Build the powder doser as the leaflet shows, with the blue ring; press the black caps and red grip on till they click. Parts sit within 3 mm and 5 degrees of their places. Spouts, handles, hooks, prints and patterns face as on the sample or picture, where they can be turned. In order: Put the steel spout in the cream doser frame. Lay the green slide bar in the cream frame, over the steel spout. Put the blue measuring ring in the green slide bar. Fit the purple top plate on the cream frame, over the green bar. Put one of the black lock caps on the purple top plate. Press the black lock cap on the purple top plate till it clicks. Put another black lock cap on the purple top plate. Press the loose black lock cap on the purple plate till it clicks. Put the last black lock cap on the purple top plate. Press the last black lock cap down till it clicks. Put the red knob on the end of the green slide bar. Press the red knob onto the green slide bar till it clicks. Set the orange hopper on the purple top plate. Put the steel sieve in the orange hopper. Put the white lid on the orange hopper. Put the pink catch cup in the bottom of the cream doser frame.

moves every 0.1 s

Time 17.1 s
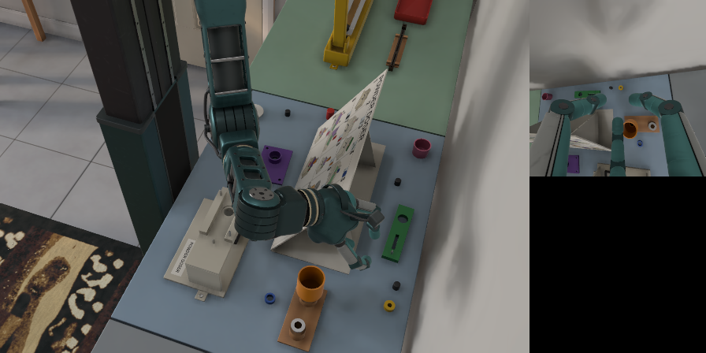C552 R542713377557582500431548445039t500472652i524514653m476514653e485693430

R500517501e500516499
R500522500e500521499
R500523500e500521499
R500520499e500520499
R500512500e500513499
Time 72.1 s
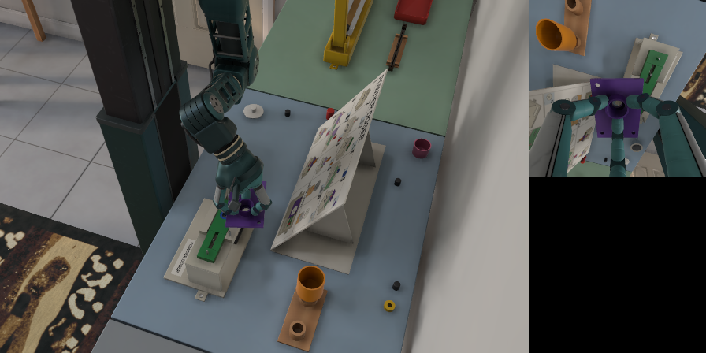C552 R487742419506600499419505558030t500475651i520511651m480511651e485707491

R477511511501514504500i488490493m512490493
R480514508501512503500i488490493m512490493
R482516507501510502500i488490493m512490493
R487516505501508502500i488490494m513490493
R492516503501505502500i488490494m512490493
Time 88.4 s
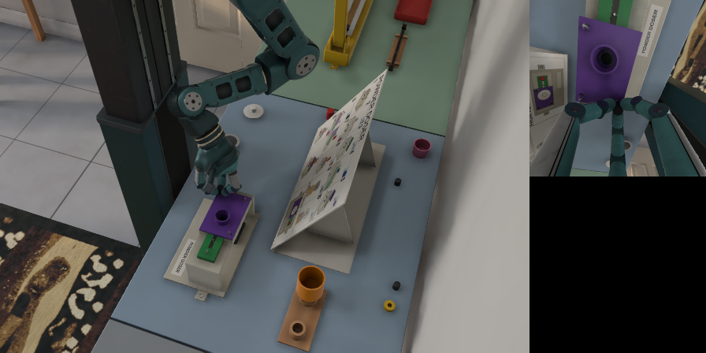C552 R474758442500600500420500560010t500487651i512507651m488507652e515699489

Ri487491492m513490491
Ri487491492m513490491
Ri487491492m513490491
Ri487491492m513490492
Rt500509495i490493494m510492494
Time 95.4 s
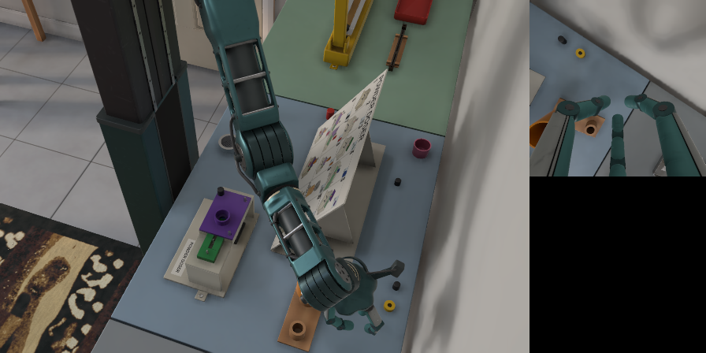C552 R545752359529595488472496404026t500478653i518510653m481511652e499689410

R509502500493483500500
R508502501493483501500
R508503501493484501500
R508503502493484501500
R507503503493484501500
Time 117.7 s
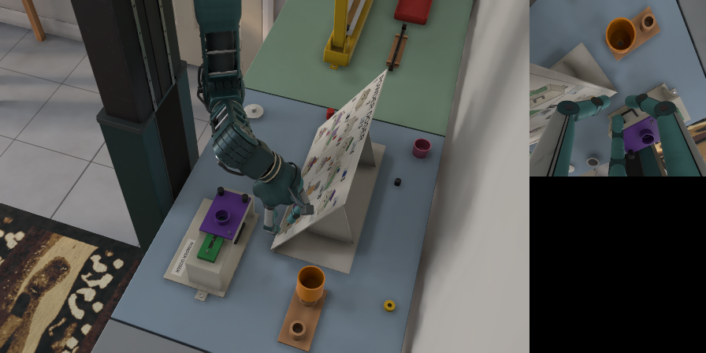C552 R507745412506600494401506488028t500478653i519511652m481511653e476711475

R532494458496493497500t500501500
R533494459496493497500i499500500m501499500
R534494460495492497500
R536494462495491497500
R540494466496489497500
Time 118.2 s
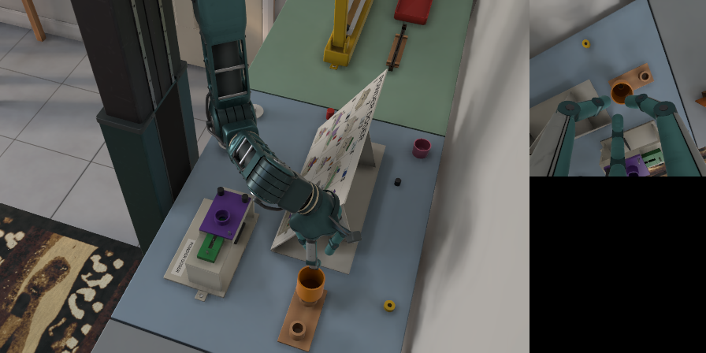C552 R528741388513598488405509471026t500479653i518511652m482511653e483710451

R544494473496487498500
R546495485496485499500
R545496498497483500500
R541497514498482502500
R537499527499482503500
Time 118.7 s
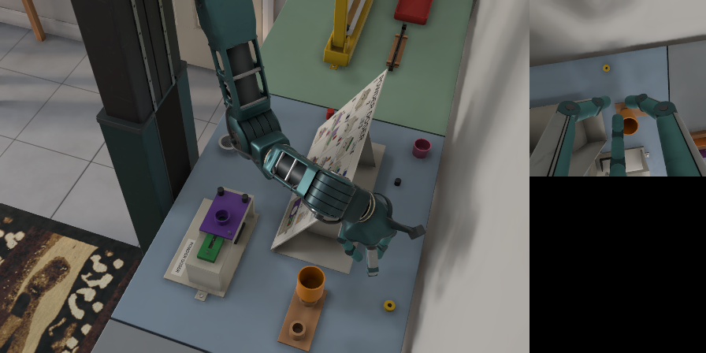C552 R549738384516598487416507446026t500479653i518511652m482511653e494705436

R532501538500483503500
R527501544501483503500
R523503547502484503500
R521505548502485503500
R519508549502485504500
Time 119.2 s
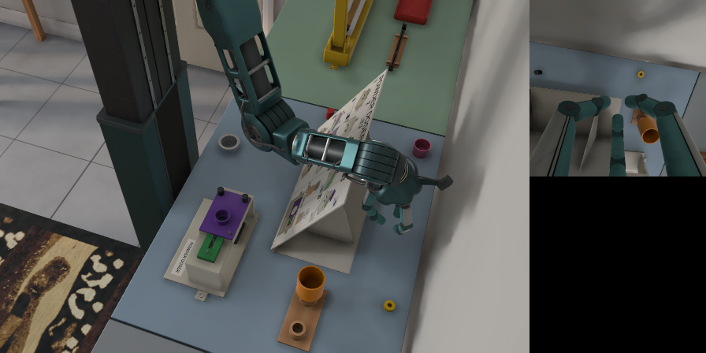C552 R565739410512599493438502422026t500479653i518511652m482511653e501705442

R519512549502485504500
R518516548502485503500
R518519547502485502500
R517522546502486502500
R516525544502486502500
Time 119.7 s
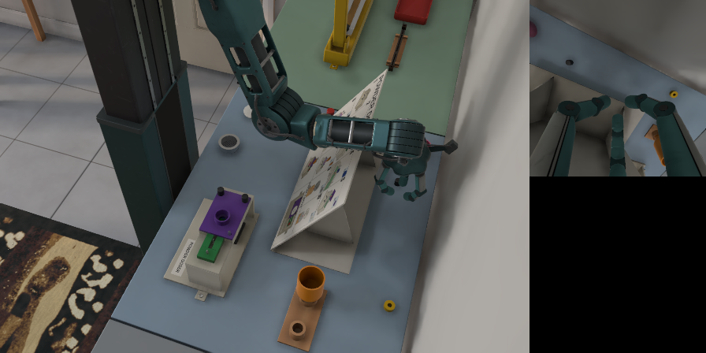C552 R575749436507600499462501408026t500479653i518511652m482511653e506706449

R515528542501486502500
R515531541501486502500
R514533540501487502500
R513533537500488502500
R511532533500489502500
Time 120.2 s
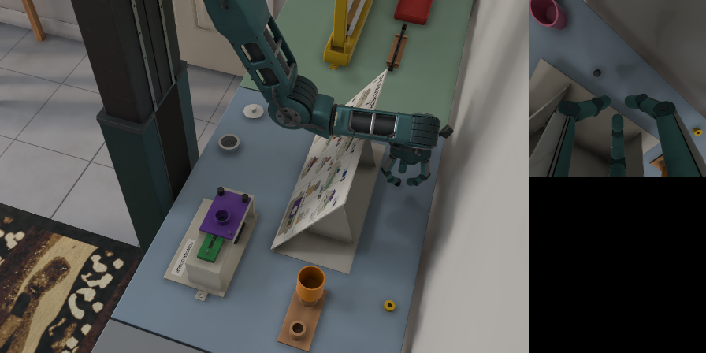C552 R582766458502600500485500401026t500479653i518511652m482511653e514703455

R509530529500490501500
R507527524500492500500
R506524519500493500500
R505519515501495501500
R504515512501496501500
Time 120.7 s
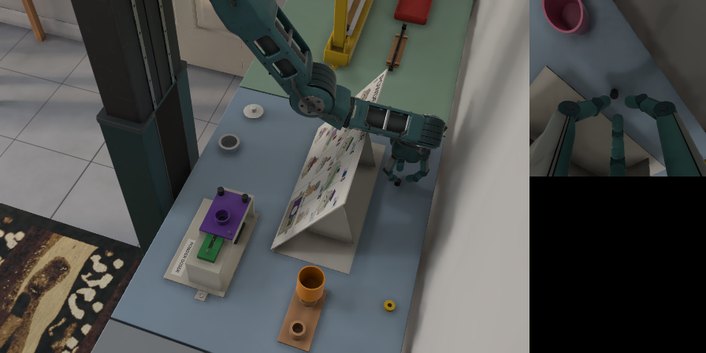C552 R586778469500600501499501400026t500479653i518511652m482511653e524698458

R503510508500497500500
R502507504
hold
hold
hold
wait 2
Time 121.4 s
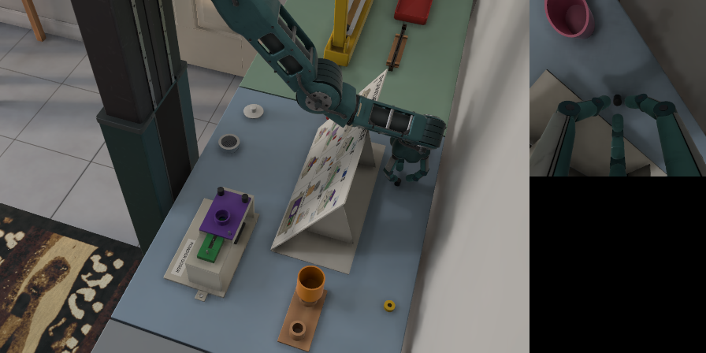C552 R586780471500600500501500400026t500479653i518511652m482511653e527696459

R499509499500499500500
R498515499t500503500i498499500m503499500
R498517499t500505500i493496500m504497500
R499515499t500505500i496498500m505497500
R500510500t500505500i495497500m505497500
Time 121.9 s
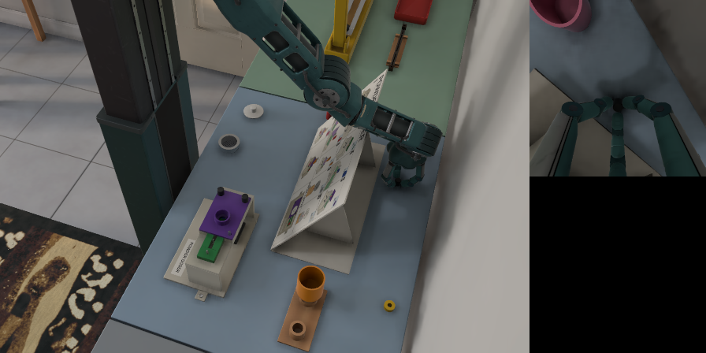C552 R585786470500600500501500400017t500483653i514508653m485509653e531693458

Rt500505500i496497500m505497500
Rt500503499i496498498m504498498
Rt500507496i491495494m509495494
Rt500511493i485491490m515491490
Rt500512493i484491490m516491490
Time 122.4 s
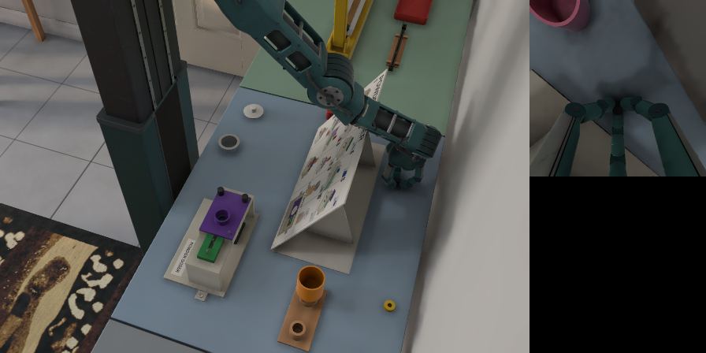C552 R585787470500600500501500400010t500487652i512507652m488507652e532692458

Rt500511494
Ri485492491
hold
hold
R501495500
R501487499500501500500
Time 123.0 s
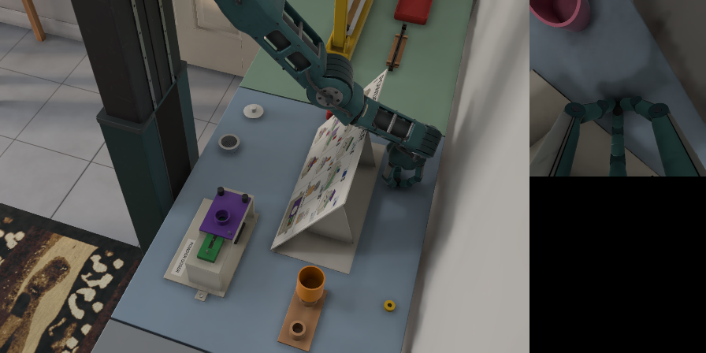C552 R586786470500600500501500400010t500487651i511507651m488507652e531693459

R499476496501504500500
R497467493501507500500
R494460489501511501500
R492455485502515501500
R492454483503518502500
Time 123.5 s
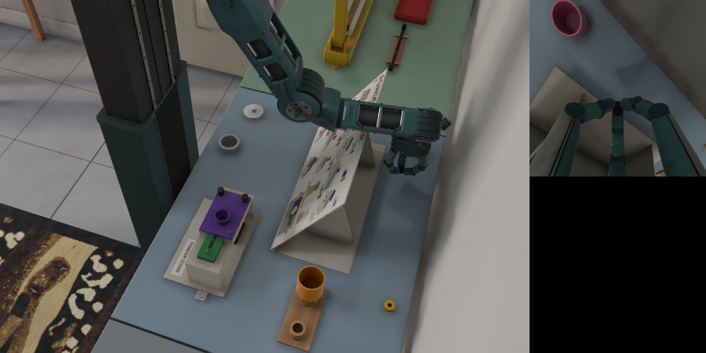C552 R584767466500600502485502401010t500487651i511507651m488507652e516702458

R492456482503519502500
R492458482503519502500
R491460482502519502500
R490462481502519502500
R489464480503518502500
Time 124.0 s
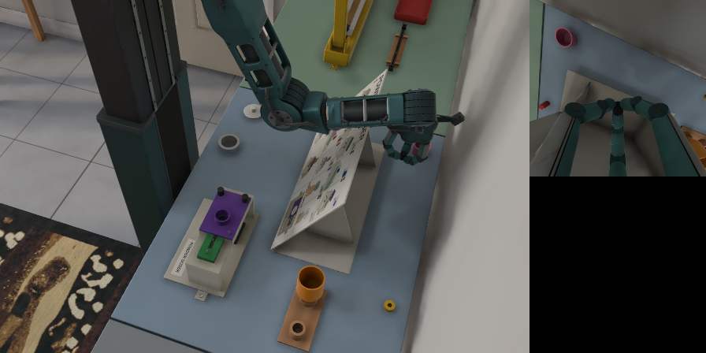C552 R579744456499600508452506413010t500487651i511507651m488507652e509705455

R487467479503518502500
R485469478502519501500
R483472477502519500500
R481475476502518500500
R479477474503518499500
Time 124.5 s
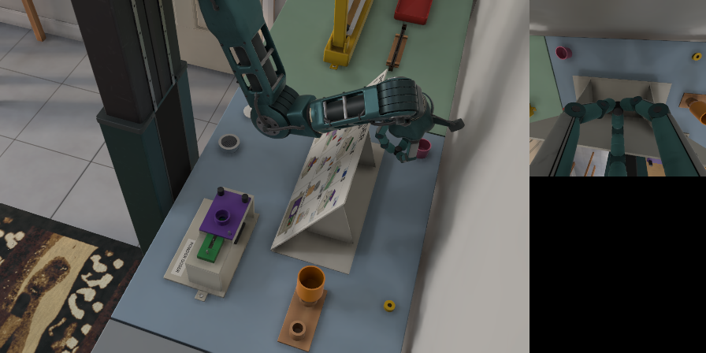C552 R571728446502599512427510432010t500487651i511507651m488507652e505706451

R476480472503518499500
R474484470503518498500
R472486469503518498500
R469490468503518497500
R468493468504517497500
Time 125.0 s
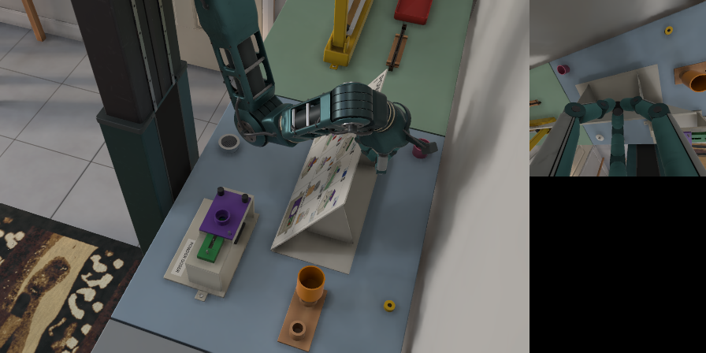C552 R555718428512598517408518464010t500487651i511507651m488507652e496708447

R466495469504518497500
R465498471503518498500
R464501474503518499500
R463504478503518501500
R462507482503518502500
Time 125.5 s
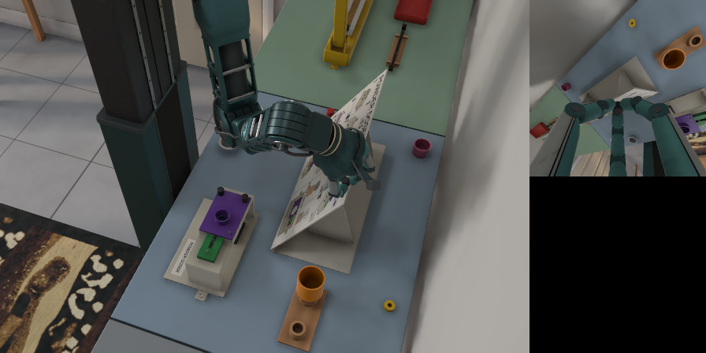C552 R536716414522596518403523499010t500487651i511507651m488507652e486710448

R462510486503518503500
R461512489502518504500
R461514493501518506500
R461517497500517507500
R462519500499517508500
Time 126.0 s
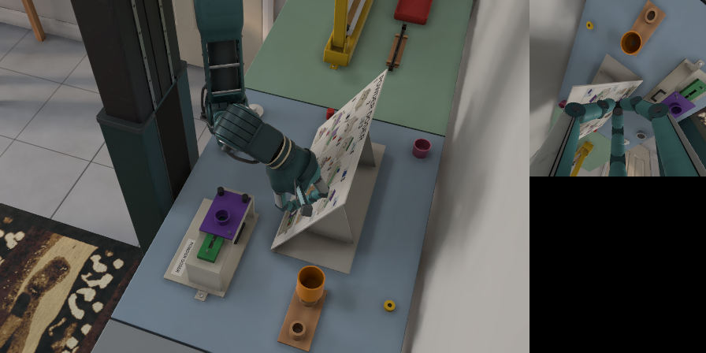C552 R515723408520597514406515532010t500487651i511507651m488507652e479711457

R463521504498517508500
R463523506498517509500
R463525507498516509500
R463526507497516508500
R466526506497515508500
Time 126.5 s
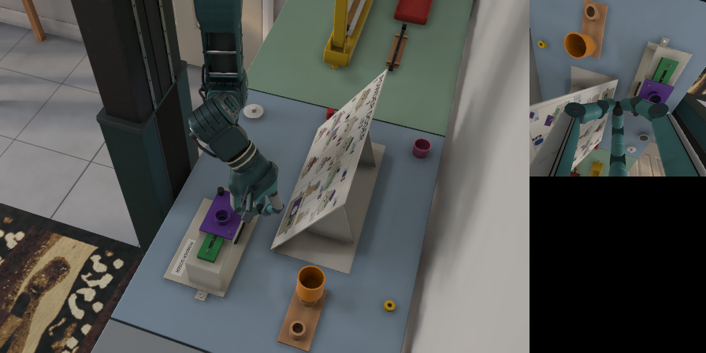C552 R494735411510599506420504559010t500487651i511507651m488507652e479711476

R469527506497514507500
R474527505497512506500
R479526504498509505500t500510495i485493491
R486523502498506503500i485493491
R491520501498504502500i485493492
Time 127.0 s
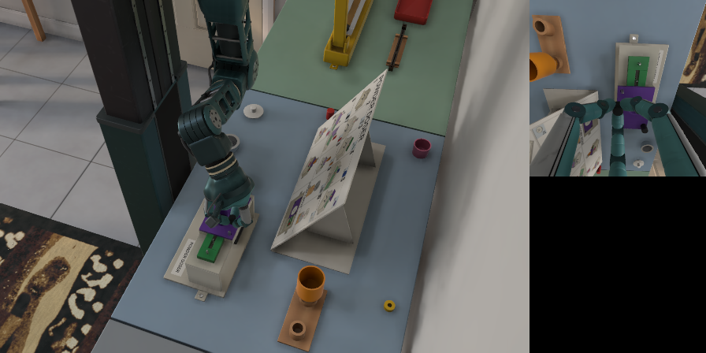C552 R481748414501600501433500574010t500487651i511507651m488507652e484708488

R496515501499502501500i485493492
R498510500500501501500i485493492
R500506500i485493491
Ri485493491
Ri485493491
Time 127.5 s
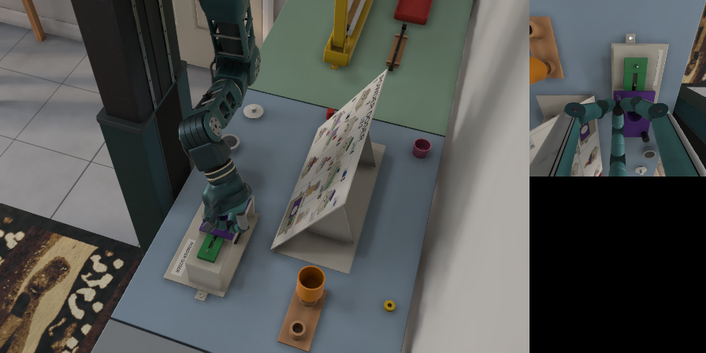C552 R480753414500600500435500576010t500487651i511507651m488507652e484707490

Ri485493492
Ri485493492
Ri485493492
Ri485493491
Ri485493491
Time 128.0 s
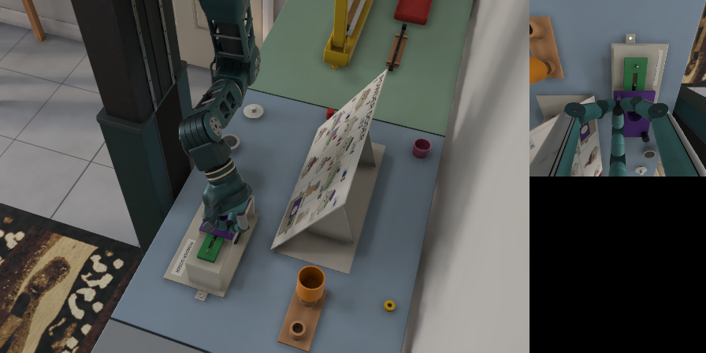C552 R480752414500600500435500576010t500487651i511507651m488507652e484707490

Ri485493491
R499505500i485493491
R498510500i485493492
R499512500i485493492
R500512500i485493491
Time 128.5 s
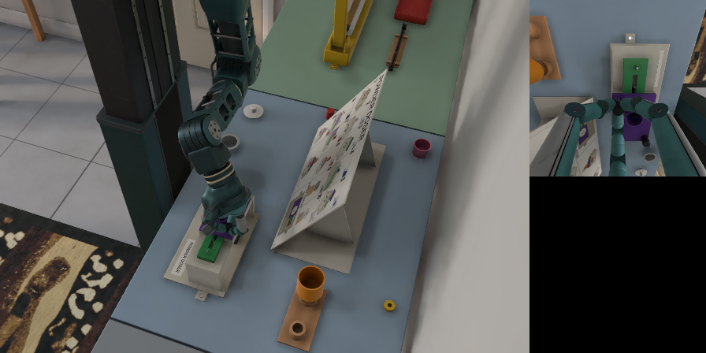C552 R480755414500600500435500576010t500487651i511507651m488507652e485707490

R500511500i485493491
R500510500i485493491
R500507500i485493491
Ri485493491
Ri485493491
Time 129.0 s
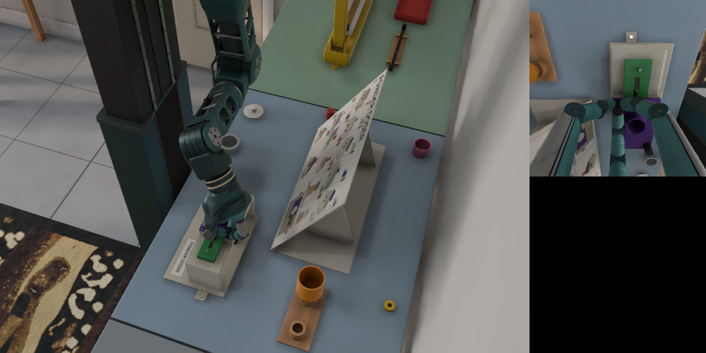C552 R480759414500600500435500576010t500487651i511506651m488507652e485707491

Ri485493491
Rt500509496i486494493m514492492
Rt500504498i494497497m507496497
R500500500t500500499i501500500m499500500
Rt500499500
R500500499t500499500i501501500m499501500
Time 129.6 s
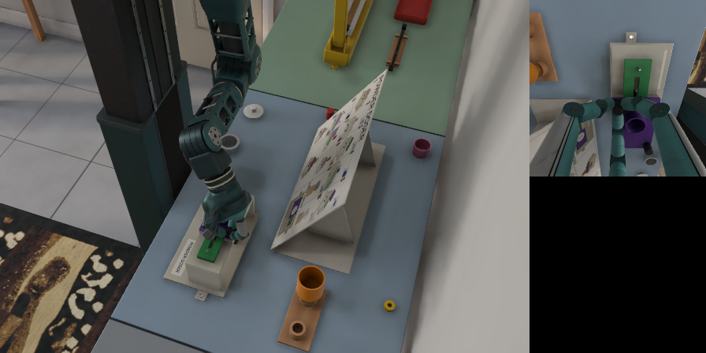C552 R480759414500600500435500576013t500485652i513507652m487508652e485707491

Rt500498500i501501500m498501500
R500500500t500496500i503502500m497502500
R500498500t500494500i505503500m495503500
R500494501t500499501i500500501m500500501
R499491501t500503501i497498501m504498501
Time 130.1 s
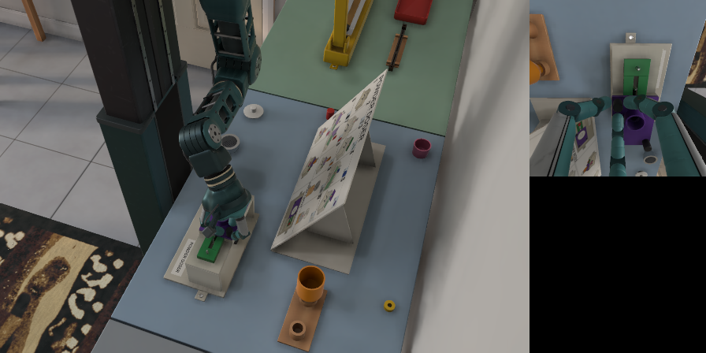C552 R480757414500600500435500576022t500480652i517510652m483510652e485707491

R499491501500500499500i496498500m504498500
R500493500t500505500i495497500m506497499
R500496500t500506500i495497500m506497500
R500499500m505497500
Rt500505500i495497500m505497500
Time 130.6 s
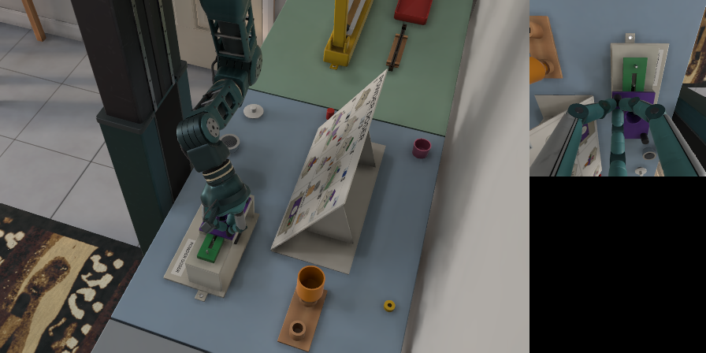C552 R480754414501600500435500576005t500489653i509505653m491505653e485707490

Rt500505500i495497500m506497500
R500502499t500505500i495497500
R500503499t500507497i491495495m509495495
R500503500t500509495i489493493m511494493
R500504500t500506497i493496496m507496496
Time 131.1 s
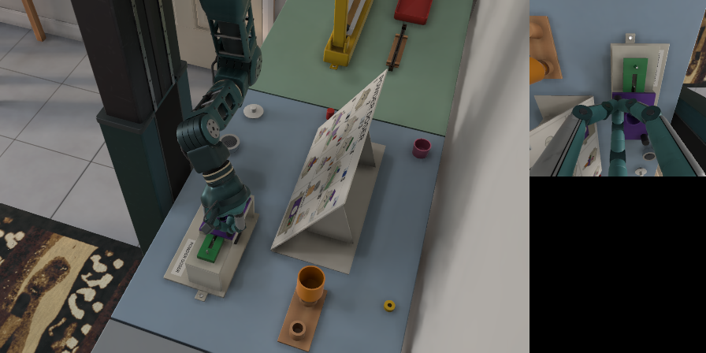C552 R480754414500600500435500576000t500493653i506504653m494504653e485707490

R500506500
R500509500
R500512500
R500515500
R500518500t500505498
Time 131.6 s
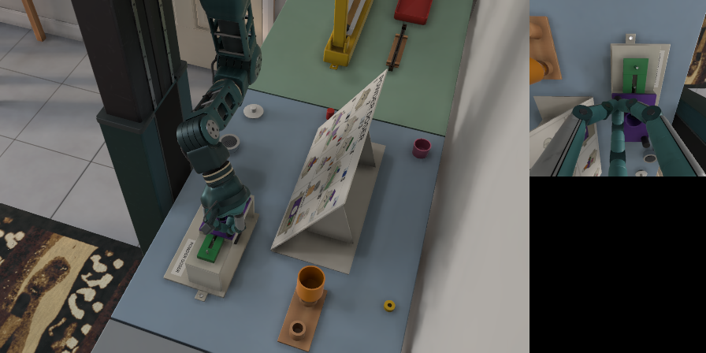C552 R479755414501600499435501576000t500492653i507504653m493504653e485707490

R501518500
R501502497500500500500
Rt500504498i495497498m505497498
Rt500501498i498499498m502499498
Rt500499499i500500499m499501499
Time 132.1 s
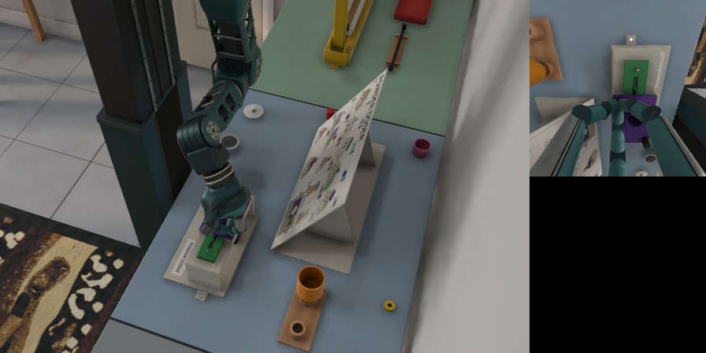C552 R480755413501600499435501576000t500492653i507504653m493504653e485707490

R500503501500500500500t500499499i501501499
hold
R500498501
R500492503501500500500t500498500i501501500m497502501
R504488504502497500500t500493500i506503500m494504500
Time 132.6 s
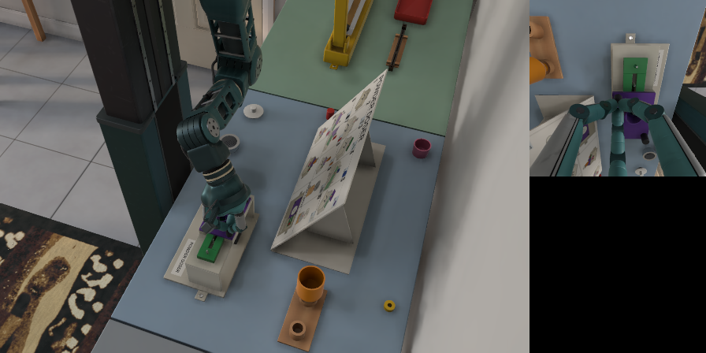C552 R480753414501600500434500575004t500490652i509505653m491505652e485707490

R511488504502494499500t500488500i510506500m489506500
R519489506503489498500t500487500i511507500m489507500
R524491508505485496500
R527493508506484495500t500496500
R529494508505483495500
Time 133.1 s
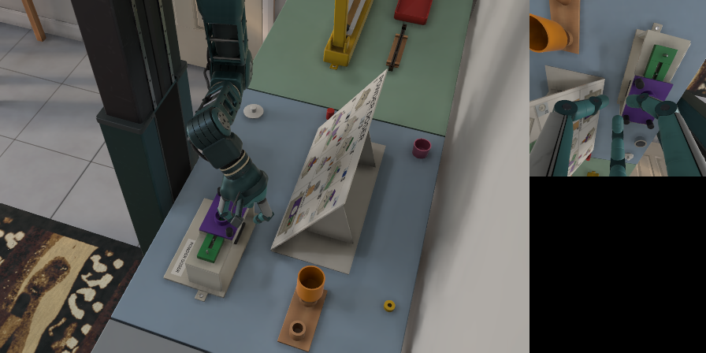C552 R492747418505600508418499557031t500476652i520512653m480512652e481708487

R529494509505483495500
R529495509505483494500
R529495510505483493500
R529495511504484493500
R529495514503484493500
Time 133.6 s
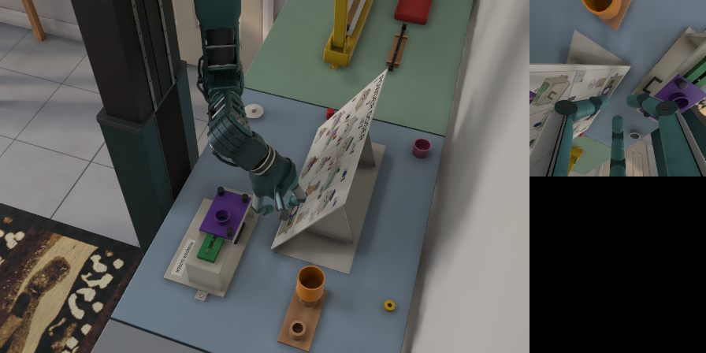C552 R508744424511598518404505529031t500476652i521512653m479512652e476710481

R530494518502483494500
R530492523501482494500
R530491527501483494500
R531490532500483494500
R531489536499483495500
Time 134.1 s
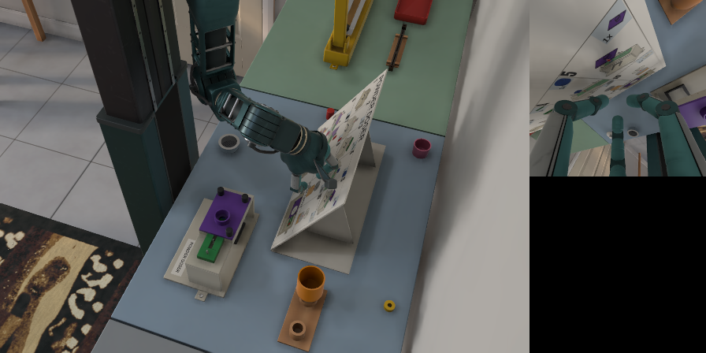C552 R523739436513596523401514500031t500476652i521512653m479512652e471710479

R529488540497483496500
R528488543497484497500
R527487545496485498500
R525487545496486498500
R523487546496487499500
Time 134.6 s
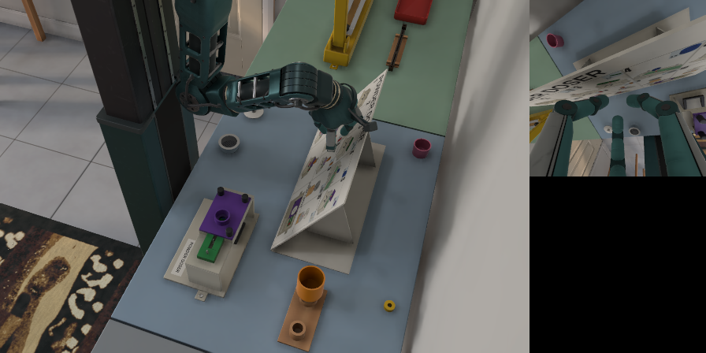C552 R539731462510598519407516467031t500476652i521512653m479512652e465710472

R522487547495488500500
R522487548495488500500
R521489549495488501500
R520491550495487501500
R518492550496487501500
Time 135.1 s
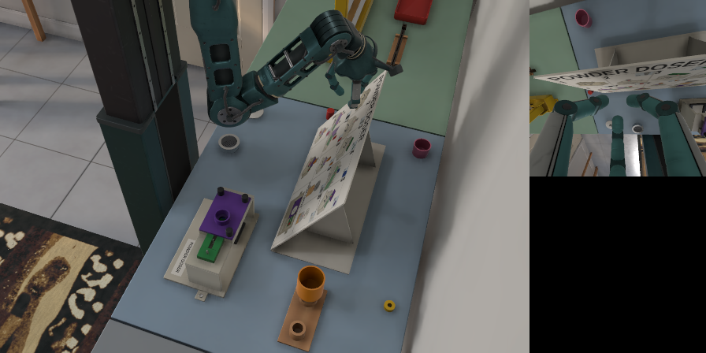C552 R550725488504599511417509444032t500476652i521512653m479512652e480712465

R517496551496486501500
R515500551496485502500
R511507551496483502500
R506514549496482501500
R499524542498483500500
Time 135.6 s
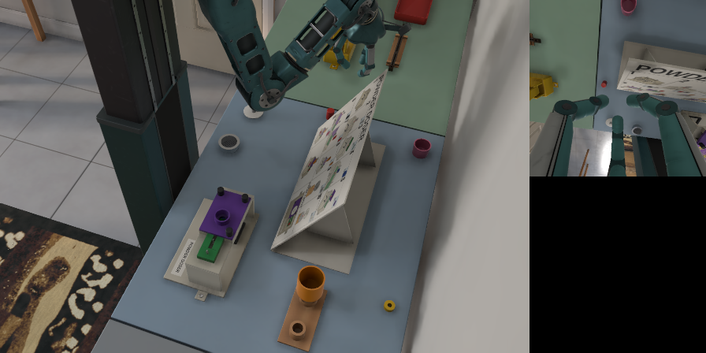C552 R556728515499600502438501422032t500476652i521512653m479512652e497709474

R493533534499484500500
R488542526499485499500
R486547520500486499500
R486550515501488499500
R488551512501491499500
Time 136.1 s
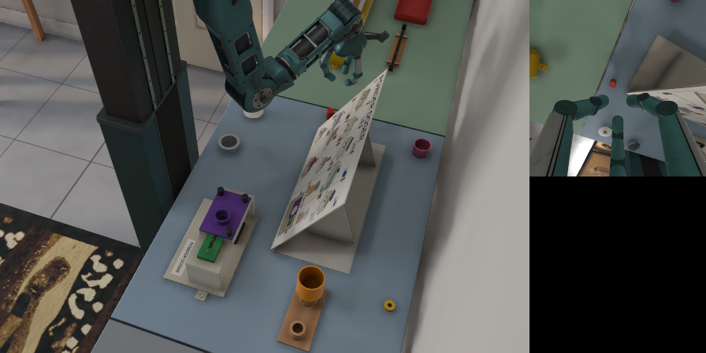C552 R549751528499600500459500409032t500476652i521512653m479512652e492710474

R491549509500493499500
R494544506500495499500
R496538504501497500500
R497533502501498500500
R499527501
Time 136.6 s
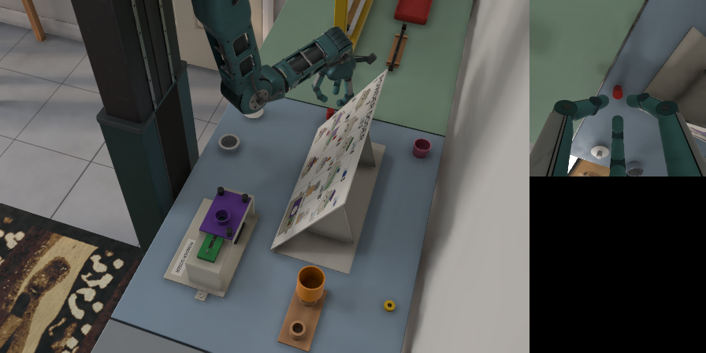C552 R547772531500600500466500406032t500476652i521512653m479512652e489710473

R499522500
R500515500
R500510500
hold
R500502500
